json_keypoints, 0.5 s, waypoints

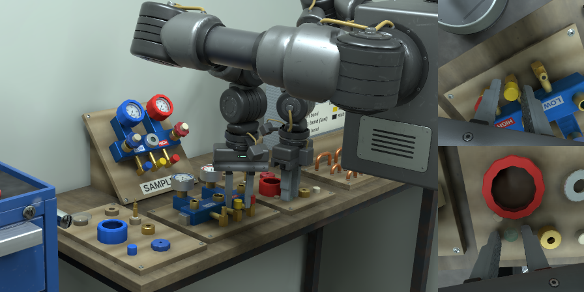R 391 -145 17, 0 0 -100, 1 -100 0, 28. L 416 31 43, 0 0 -100, 78 63 0, 28. Base. Camera -340 1237 595, 53 -79 -29, -82 -57 4
{"right": {"points": [391.1, -145.4, 137.0, 390.6, -121.5, 17.0, 391.0, -169.4, 17.0]}, "left": {"points": [416.4, 30.9, 163.5, 435.0, 45.9, 43.5, 397.8, 16.1, 43.4]}, "base": [0.0, 0.0, 0.000]}

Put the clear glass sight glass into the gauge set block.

{"right": {"points": [390.8, -145.5, 136.9, 390.6, -129.7, 16.9, 390.9, -161.3, 16.9]}, "left": {"points": [416.4, 31.2, 163.2, 434.9, 46.0, 43.2, 397.8, 16.1, 43.3]}, "base": [0.1, 0.0, 0.000]}
